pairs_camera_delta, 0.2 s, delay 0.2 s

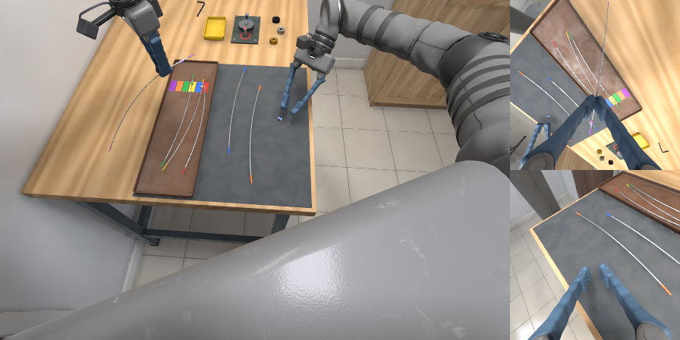R 100 -179 729, -41 82 40, -80 -53 28, 18. L -215 -240 602, 7 42 91, -63 -69 37, 0. Camera 605, 0 -47 -89

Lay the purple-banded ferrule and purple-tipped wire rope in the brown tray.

R: position x=-3 y=-18 z=+8 rotation rx=-0.1 ry=-2.0 rz=-3.6 | L: position x=-36 y=-16 z=+8 rotation rx=+0.4 ry=-10.4 rz=-19.2
